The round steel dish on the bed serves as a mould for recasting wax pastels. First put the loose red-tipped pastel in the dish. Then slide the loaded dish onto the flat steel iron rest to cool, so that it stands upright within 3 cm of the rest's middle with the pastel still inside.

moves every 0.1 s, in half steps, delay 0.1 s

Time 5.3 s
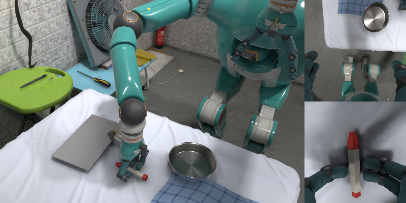C537 R495684404500600500548500587019t500482626i512518627m488518628e488595472 L580594423500600500412500548126t500575645i512426647m488426647e647551393

R500502500t500499502i500499502
R500500500
Rt500500501i500498501m500499501
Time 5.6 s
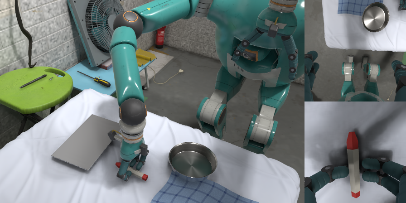C537 R495683404500600500548500587019t500482627i512518628m488518628e488595472 L580594423500600500412500548126t500575645i512426647m488426647e647551393

Rt500501501i500498501m500498501
hold
hold
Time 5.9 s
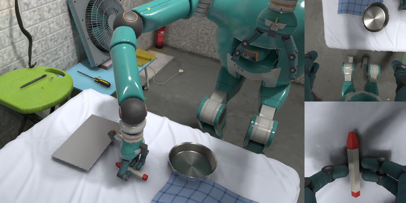C537 R495683404500600500548500587017t500482628i512516629m488516629e488595472 L580594423500600500412500548126t500575645i512426647m488426647e647551393

Rt500501500i500498500m500498500
hold
Ri500499501
Rt500501501i500499501
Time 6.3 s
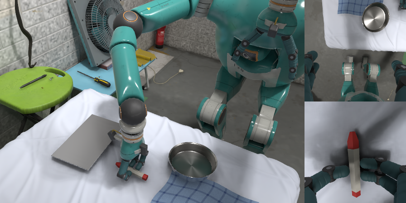C537 R495683404500600500548500587015t500483628i512515629m488515629e488595472 L580594423500600500412500548126t500575645i512426647m488426647e647551393

hold
Rm500499501
Rt500502500i500498500
Rm500498500
R500502502
R500496502
R498488500
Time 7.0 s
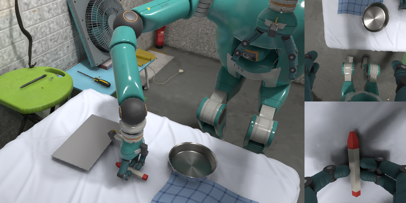C537 R495683404500600500548500587013t500484628i512514629m488514629e488595472 L579594422500600500412500548126t500575645i512426647m488426647e647551393

R498474500t500502499i500498500m500498500
R502460500
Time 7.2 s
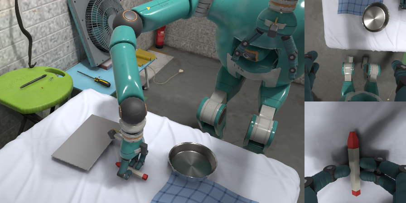C537 R495682404500600500548500587012t500484628i512514629m488514629e487594472 L579594422500600500412500548126t500575645i512426647m488426647e647551393

R508442501t500502500
R518430503i500498500
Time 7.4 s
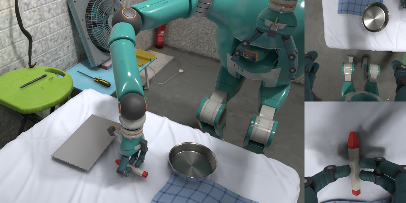C537 R495678404500600500548500587012t500484628i512513630m488513630e487592473 L579594422500600500412500548126t500575645i512426647m488426647e647551393

R543436507m500498499
R569452511t500503499i500497499
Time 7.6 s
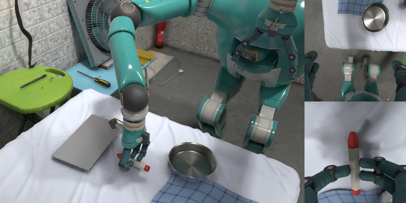C537 R498669404500600500549500587011t500485629i512513630m488513630e485586474 L579594422500600500412500548126t500575645i512426647m488426647e647551393

R589474514m500497499
R598494518e515484480
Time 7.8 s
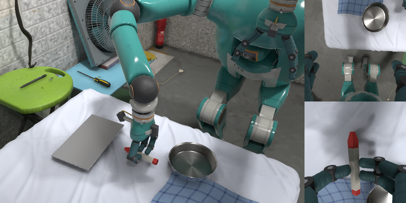C537 R506665406500600500549500587011t500485629i512513630m488513630e486584473 L579594422500600500412500548126t500575645i512426647m488426647e647551393

R602504519e520492475
R602504519e523498473
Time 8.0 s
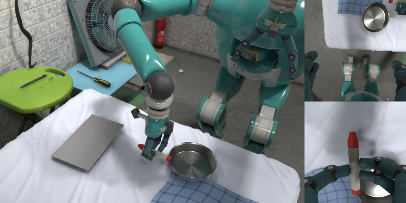C537 R517665408500600500549500587011t500485629i512513630m488513630e488583471 L579594422500600500412500548126t500575645i512426647m488426647e647551393

R598504518e527502470
R590506517
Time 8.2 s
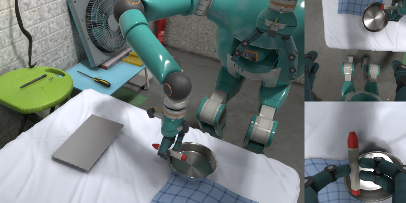C537 R528665409500600500549500587011t500485629i512513630m488513630e491583468 L579594422500600500412500548126t500575645i512426647m488426647e647551393

R569504511
R545502507
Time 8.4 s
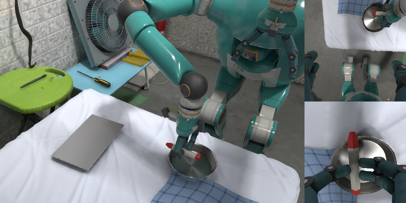C537 R537666411500600500549500587011t500485629i512513630m488513630e493583465 L579594422500600500412500548126t500575645i512426647m488426647e647551393

R524500504
hold
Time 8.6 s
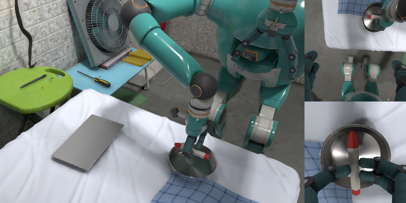C537 R541666411500600500549500587011t500485629i512513630m488513630e495584464 L579594422500600500412500548126t500575645i512426647m488426647e647551393

hold
hold
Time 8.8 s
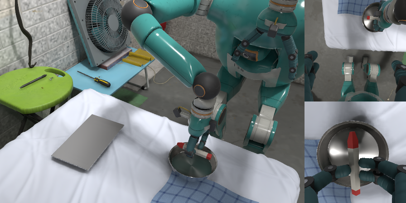C537 R541666411500600500549500587011t500485629i512513630m488513630e495584464 L579594422500600500412500548126t500575645i512426647m488426647e647551393

R499516496
R499530494
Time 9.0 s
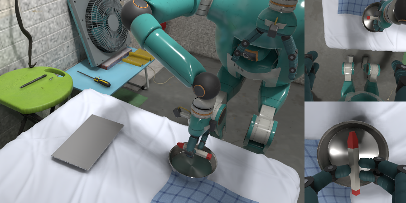C537 R541667411500600500549500587011t500485629i512513630m488513630e495584463 L580594423500600500412500548126t500575645i512426647m488426647e647551393

R501542496
R501544496
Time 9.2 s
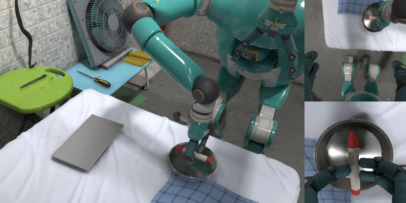C537 R541671410500600500549500587011t500485629i512513630m488513630e496587463 L579594422500600500412500548126t500575645i512426647m488426647e647551393

R502540498
R500528498
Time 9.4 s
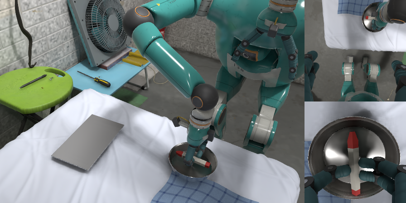C537 R541675410500600500548500587011t500485629i512513630m488513630e496589462 L579594422500600500412500548126t500575645i512426647m488426647e647551393

R500520500
R500516500
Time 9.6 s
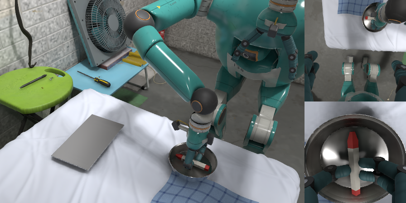C537 R541678410500600500548500587011t500485629i512513630m488513630e497591462 L579594422500600500412500548126t500575645i512426647m488426647e647551393

hold
R500502500
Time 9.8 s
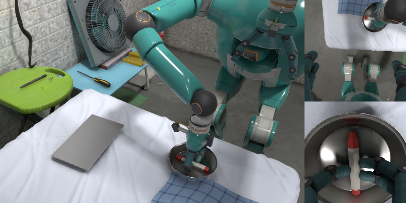C537 R541679410500600500548500587011t500485629i512513630m488513630e497592462 L579594422500600500412500548126t500575645i512426647m488426647e647551393

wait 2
Rt500502499i500499500m500499500
R500500500t500501500i500499500m500499500
Rt500498500i500502500m500502500
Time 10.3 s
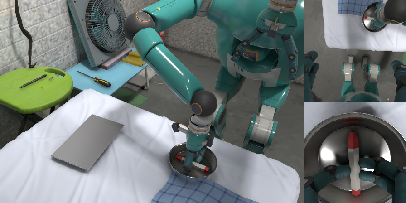C537 R541679410500600500548500587011t500485629i512513630m488513630e497592462 L579594422500600500412500548126t500575645i512426647m488426647e647551393

Rt500497500i500503500m500503500
R500500500t500495500i500505500m500505500
Rt500492500i500508500m500508500
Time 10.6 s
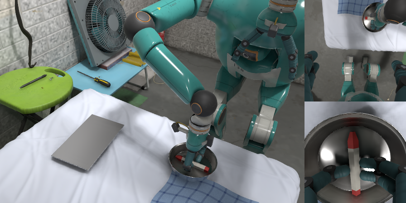C537 R541679410500600500548500587015t500483629i512515630m488515630e497592462 L579594422500600500412500548126t500575645i512426647m488426647e647551393

Rt500490501i500511500m500511500
R500498500
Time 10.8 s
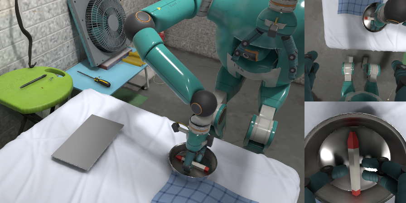C537 R541679410500600500548500587028t500476629i512521630m488521630e497592462 L579594422500600500412500548126t500575645i512426647m488426647e647551393

R500488500
R500476500
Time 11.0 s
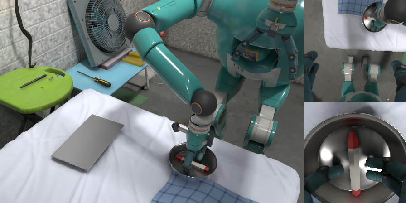C537 R541678410500600500548500587036t500473630i512526630m488526630e497591462 L579594422500600500412500548126t500575645i512426647m488426647e647551393

R500460498t500500499e496470501
R500448500
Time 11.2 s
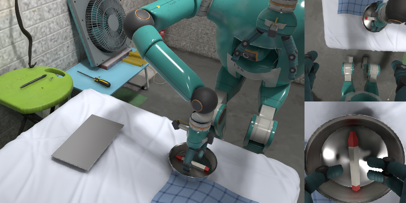C537 R541674410500600500548500587037t500472630i512526630m488526630e496588462 L579594422500600500412500548126t500575645i512426647m488426647e647551393

R498450500
R498462500
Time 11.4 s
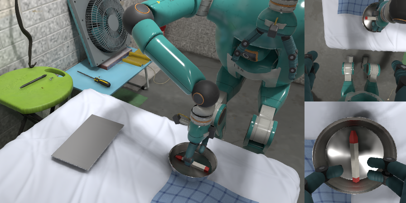C537 R541668410500600500549501587037t500472629i512526630m488527630e495585463 L579594422500600500412500548126t500575645i512426647m488426647e647551393

R500482500
R500494500
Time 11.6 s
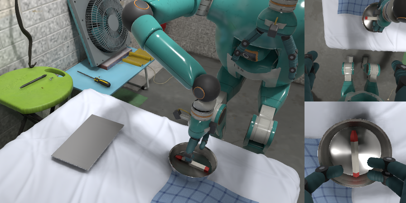C537 R541666410500600500549500587037t500472629i512526630m488527630e495584463 L579594422500600500412500548126t500575645i512426647m488426647e647551393

hold
R500500500
Rt500499501i500500501m500500501
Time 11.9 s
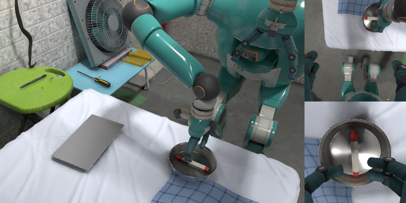C537 R541666410500600500549500587037t500472629i512526630m488527630e495584463 L579594422500600500412500548126t500575645i512426647m488426647e647551393

Rt500490506i500510506m500510506
Rt500467510i500534512m500534512
Rt500444504i500560505m500560505
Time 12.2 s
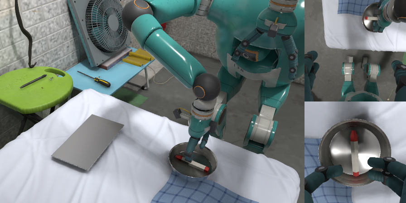C537 R541666410500600500549500587049t500466633i512532635m488532635e495584463 L579594422500600500412500548126t500575645i512426647m488426647e647551393

Rt500441492i500561492m500561492
Rt500460487m500539487
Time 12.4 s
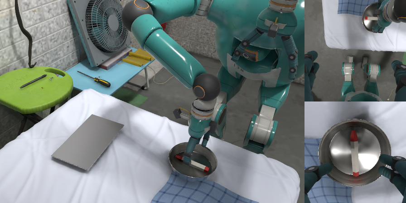C537 R541666410500600500549500587126t500429639i512572642m488573643e495584463 L579594422500600500412500548126t500575645i512426647m488426647e647551393

Rt500479489i500520489m500520489
Rt500491494
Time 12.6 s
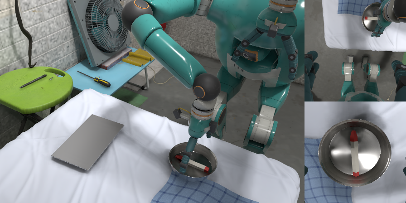C537 R541666410500600500549500587126t500404630i512597632m488597632e495584463 L579594422500600500412500548126t500575645i512426647m488426647e647551393

Rt500496497
R500502500t500504504i500495503m500495503
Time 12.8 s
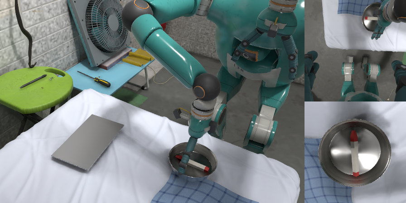C537 R541666410500600500549500587126t500398626i512603629m488603629e495584463 L579594422500600500412500548126t500575645i512426647m488426647e647551393

R500518500t500511509i500487508m500487508
R498534498t500505504i500496503m500496503
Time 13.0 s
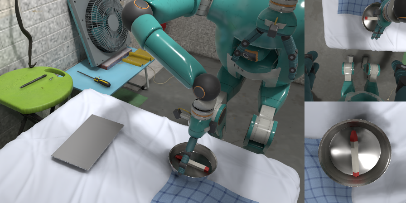C537 R541667410500600500549500587126t500403630i512597633m488597633e495584463 L579594422500600500412500548126t500575645i512426647m488426647e647551393

R498540498t500504503i500500499
R500536500t500504503i500497501m500498501
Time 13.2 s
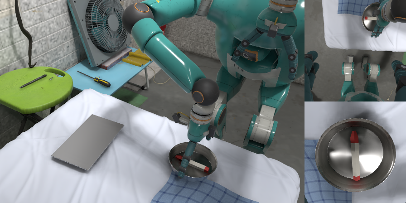C537 R541672410500600500549500587126t500405632i512596633m488596633e496587462 L579594422500600500412500548126t500575645i512426647m488426647e647551393

R500522500t500504503i500497501m500498500
Ri500496503m500498500
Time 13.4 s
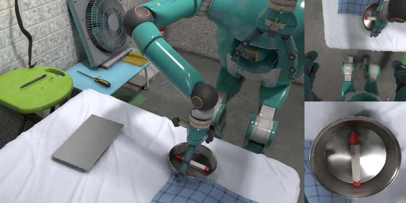C537 R541675410500600500549500587126t500408634i512593634m488594635e496589462 L579594422500600500412500548126t500575645i512426647m488426647e647551393

Ri500497502m500497501
R500500500t500502501i500498501m500499501
Rt500512507i500491505m500491505
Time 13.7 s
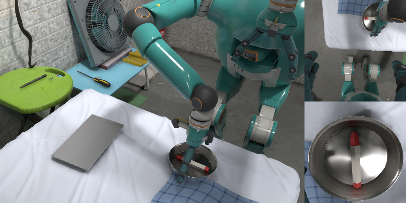C537 R541675410500600500548500587126t500409635i512591636m488593634e496589462 L579594422500600500412500548126t500575645i512426647m488426647e647551393

Rt500503503i500494504m500496503
Rt500501501m500494504
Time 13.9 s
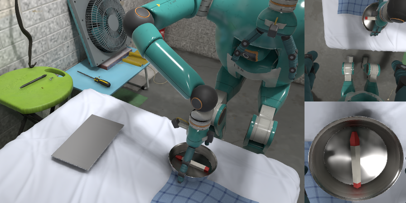C537 R541675410500600500549500587126t500415639i512587638m488589637e496589462 L579594422500600500412500548126t500575645i512426647m488426647e647551393

Rt500501501i500497502m500496503
Rt500503502i500497502m500496503
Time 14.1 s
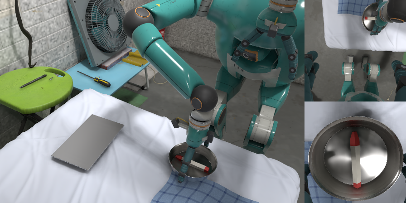C537 R541675410500600500549500587126t500414638i512585640m488586639e496589462 L579594422500600500412500548126t500575645i512426647m488426647e647551393

Ri500497502m500496503
Rt500503502i500497502m500496503
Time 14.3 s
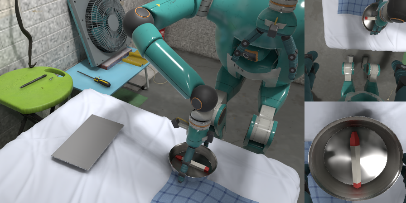C537 R541675410500600500549500587126t500416640i512583641m488584640e496589462 L579594422500600500412500548126t500575645i512426647m488426647e647551393

Rt500503502i500502499m500495503
Rt500503502m500499500
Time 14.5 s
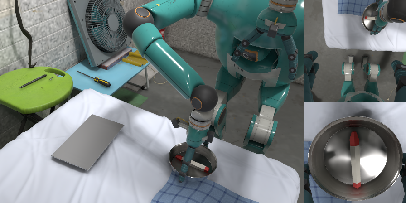C537 R541675410500600500548500587126t500418641i512584641m488583642e496589462 L579594422500600500412500548126t500575645i512426647m488426647e647551393

Rt500507503i500493503m500492503
Rt500520507i500482507m500481507
Rt500533509i500472509m500470509
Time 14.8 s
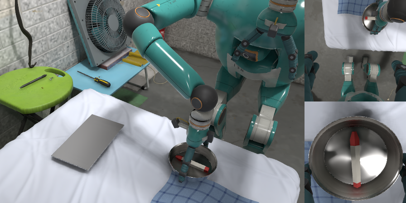C537 R541675410500600500549500587126t500420642i512581642m488582642e496589462 L579594422500600500412500548126t500575645i512426647m488426647e647551393

R500500500t500533508m500470509
R497494504i500474508m500470509
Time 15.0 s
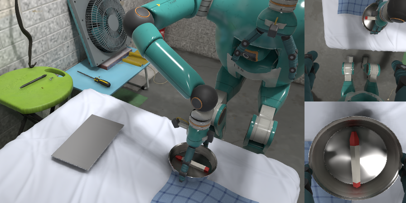C537 R541674410500600500548500587126t500421643i512581642m488581642e496589462 L579594422500600500412500548126t500575645i512426647m488426647e647551393

R491488507
R477488517
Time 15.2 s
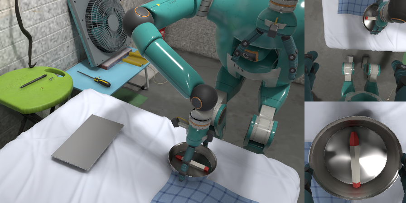C537 R540674411500600500549500587126t500421642i512580642m488581642e495588463 L579594422500600500412500548126t500575645i512426647m488426647e647551393

R461494530
R441502541
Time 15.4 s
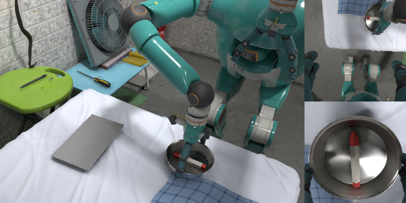C537 R536673414500600500549500587126t500421642i512581642m488581642e492587466 L579594422500600500412500548126t500575645i512426647m488426647e647551393

R426506545e453488555
R418504543e454486559
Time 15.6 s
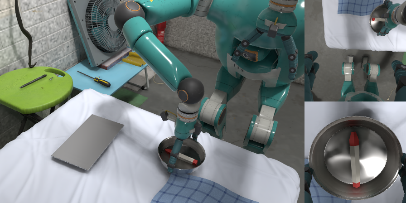C537 R529674418500600500549500587126t500421642i512581642m488581642e487586472 L579594422500600500412500548126t500575645i512426647m488426647e647551393

R412500540e455486564
R409498534e459490562
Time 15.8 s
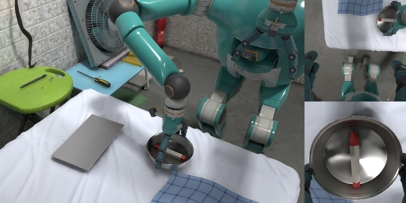C537 R522674422500600500548500587126t500421642i512581642m488581642e484585476 L579594422500600500412500548126t500575645i512426647m488426647e647551393

R408496530e466490559
R409488526e473486554
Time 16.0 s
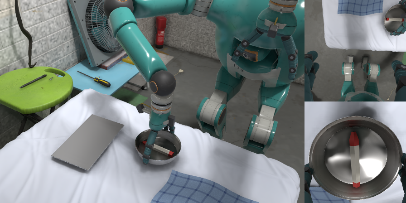C537 R509674427500600500548500588126t500421642i512581642m488581642e478584486 L579594422500600500412500548126t500575645i512426647m488426647e647552393

R414478520e478482551
R422476516e483484542
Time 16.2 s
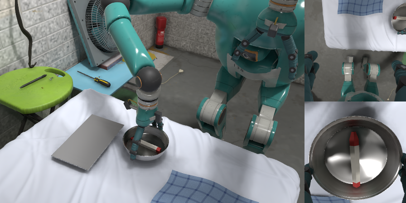C537 R502673428500600500548500587126t500421642i512581642m488581642e477583489 L579594422500600500412500548126t500575645i512426647m488426647e647551393

R431476513
R434482509
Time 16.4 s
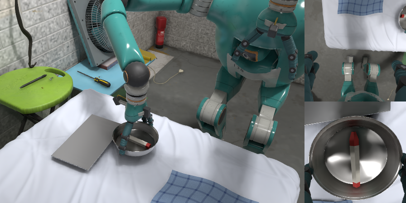C537 R493670431500600500548500587126t500421642i512580642m488581642e474581496 L579594422500600500412500548126t500575645i512426647m488426647e647552393

R434492507
R434498506
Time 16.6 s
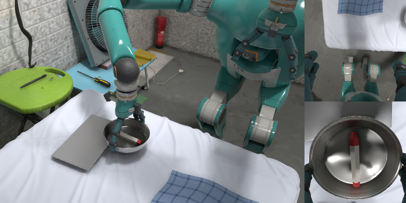C537 R486669432500600500548500587126t500421642i512580642m488581642e473580498 L579594422500600500412500548126t500575645i512426647m488426647e647551393

R434500506
R434500506500500502500m500469509
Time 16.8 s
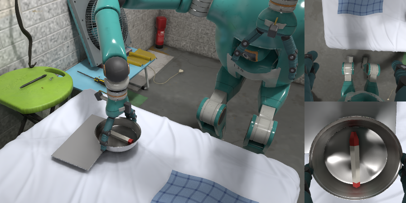C537 R480669432500600500548499587126t500421642i512581642m488581642e473581499 L579594422500600500412500548126t500575645i512426647m488426647e647551393

R434500506
R441502504
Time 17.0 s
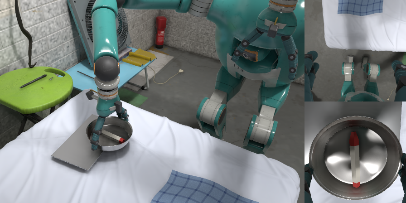C537 R471669433500600500548500587126t500421642i512580642m488581642e472582501 L579594422500600500412500548126t500575645i512426647m488426647e647551393

R451504502
R458502499
